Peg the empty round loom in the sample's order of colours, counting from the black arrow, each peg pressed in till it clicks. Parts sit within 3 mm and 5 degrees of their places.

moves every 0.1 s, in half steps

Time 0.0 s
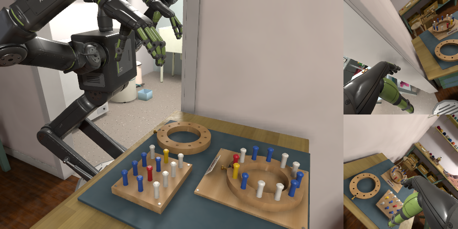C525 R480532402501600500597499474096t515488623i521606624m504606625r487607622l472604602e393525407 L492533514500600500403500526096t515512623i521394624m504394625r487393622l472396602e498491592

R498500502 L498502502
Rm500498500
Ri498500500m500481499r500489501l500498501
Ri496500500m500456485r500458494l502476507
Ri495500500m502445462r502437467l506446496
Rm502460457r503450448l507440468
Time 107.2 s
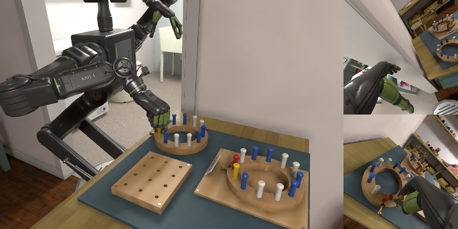C525 R490595423504600498591495459000t516538623i516558625m507545563r490543556l478541551e397559402 L492533514500600500403500526096t515512623i521394624m504394625r487393622l472396602e498491591

R500504504
R500504504
hold
hold
R498504504t501511496i502489496
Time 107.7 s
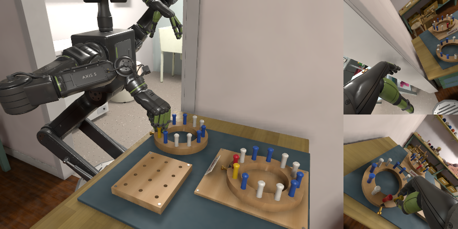C525 R491594423503600498591497459000t515538623i516558625m507545563r490543556l478541551e398557402 L492533514500600500403500526096t515512623i521394624m504394625r487393622l472396602e498491591

R498500504t501500500i500499500
Rt500498500i500502500
R498494504t500496500i499504500
R498470504t500496500
R500448502i500502500
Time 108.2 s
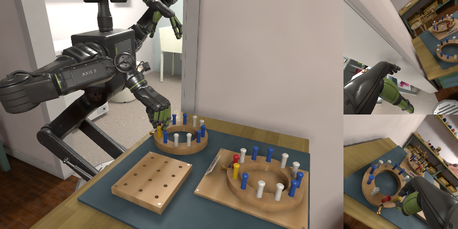C525 R490590424503600499591497459006t515533623i515563625m507545562r490543556l478541551e398556401 L492533514500600500403500526096t515512623i521394624m504394625r487393622l472396602e498491592

R500450502
R500466502t500498500i500501500m500499504r500499502l500499502
R498484502t500497501i500502500r500497504l501497503
Rm499499508r500498506l500498505
Rt500498501m499500505
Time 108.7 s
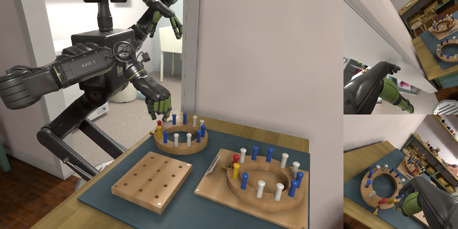C525 R490584424502600498591497459009t515530624i516565625m507543567r490540560l479539555e400553401 L492533514500600500403500526096t515512623i521394624m504394625r487393622l472396602e498491592

R500500502t500499500l501500503
R500498502t500493500i499506500m500500502r500500502l501500502
R498490498t500481500i499518500m500500502r500500502
R497476492500502500500t500471500i500529500m500500502r500500502l500500502
R496462484500504500500t500468499i500532499m500500502r500500502
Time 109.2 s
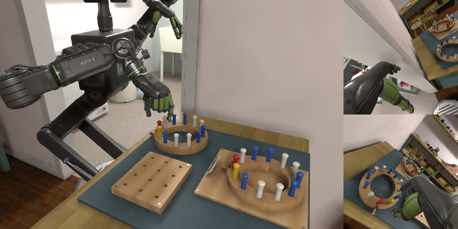C525 R490580422502600499591497458045t515506625i515589626m506543572r490540565l479539559e400553401 L492533514500600500403500526096t515512623i521394624m504394625r487393622l472396602e498491592

R496452480500504502500i500522498m500500502
R495446478500506502500t500487498i500511498
R495446478500506502500
R494446481502506500500
R494446481502506502500
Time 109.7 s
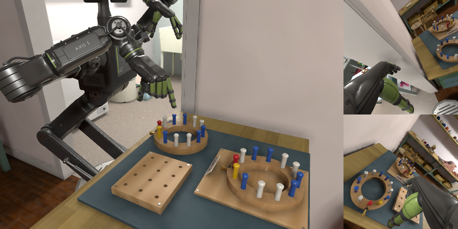C525 R489566416501600500588499453072t515488623i515606624m506543574r490540566l478539560e401548401 L492533514500600500403500526096t515512623i521394624m504394625r487393622l472396602e498491592

R495446478500506502500
R496448480
R494458485500504500500
R497470488500504500500
R497484494
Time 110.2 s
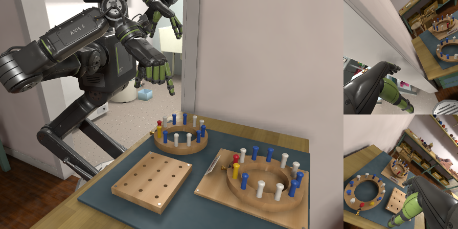C525 R488554411500600500587500450072t515488623i515606624m506543574r490540566l478539560e402541401 L492533514500600500403500526096t515512623i521394624m504394625r487393622l472396602e498491592

hold
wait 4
R500502504
hold
R498502502
R498502502
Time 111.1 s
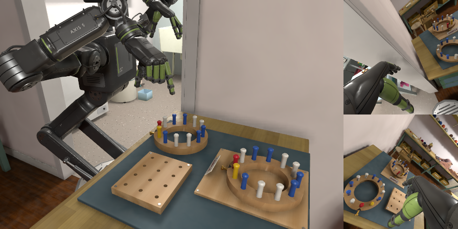C525 R488554411500600500587500450072t515488623i515606624m506543574r490540566l478539560e402541401 L492533514500600500403500526096t515512623i521394624m504394625r487393622l472396602e498491592

hold
hold
hold
hold
hold
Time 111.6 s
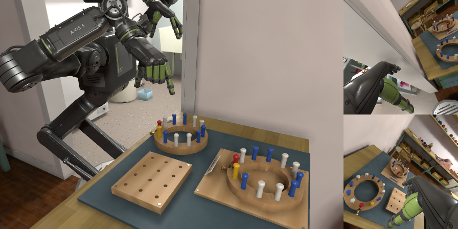C525 R488555411500600500587500450072t515488623i515606624m506543574r490540566l478539560e402541401 L492533514500600500403500526096t515512623i521394624m504394625r487393622l472396602e498491592

hold
hold
hold
hold
hold
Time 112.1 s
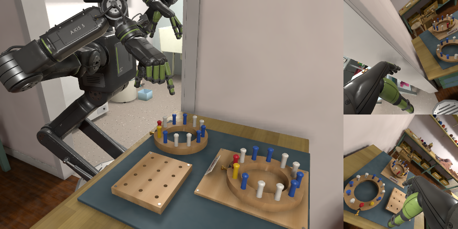C525 R488555411500600500587500450072t515488623i515606624m506543574r490540566l478539560e402541401 L492533514500600500403500526096t515512623i521394624m504394625r487393622l472396602e498491592

done
